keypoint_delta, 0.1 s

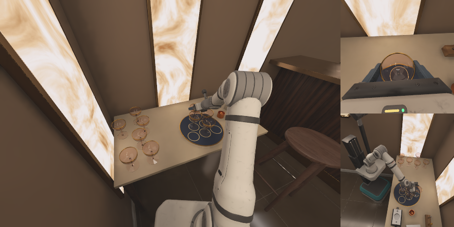R 193 543 727, -31 66 68, 91 0 42, 89. Base. Head 3 40. Camera 662, 0 64 77, 100 0 0

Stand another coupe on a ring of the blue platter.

R500500500481501492519501509 B500500500
